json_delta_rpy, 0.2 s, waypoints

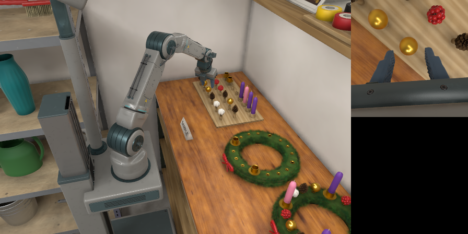R 541 447 110, 24 25 -94, 71 -70 0, 47. Base. Camera 84 -814 909, 16 78 -61, 97 -22 -2

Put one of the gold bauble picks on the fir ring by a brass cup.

{"arm": {"position": {"x": 0.0, "y": 0.6, "z": -2.9}}, "base": {"forward": -0.1, "left": 0.0, "turn_left": 0.0}}
